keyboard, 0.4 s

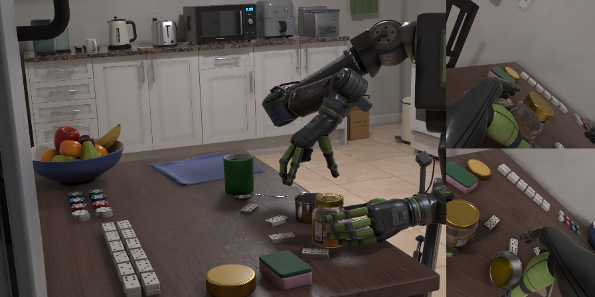R 183 402 1362, 1 100 0, -95 0 -30, 96, tips 15 -13 123, 24 105 124, 7 107 125, -10 40 66, -21 39 60. L 217 446 1214, -87 21 44, 47 12 87, 96, tips 15 12 123, 21 -106 124, 4 -107 125, -13 -107 122, -28 -104 102. Camera 507, -1 24 97, 100 4 0

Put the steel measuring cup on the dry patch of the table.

R> d1 f4 w3 e1 L> d41 r48 s21
